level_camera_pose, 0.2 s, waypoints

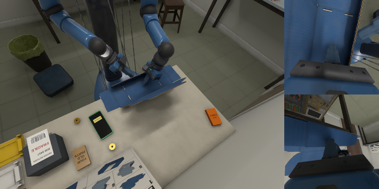R -21 597 468, 72 67 -18, 25 0 97, 0. L 60 633 440, -35 91 -21, -50 1 87, 0. Base. Camera 1453, 6 87 50, 100 -6 0
R495649367572567482525500597000 L515658360465591479450501587000 B500500500

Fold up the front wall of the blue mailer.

R497651363572567481525500597000 L515661360464591480451500587001
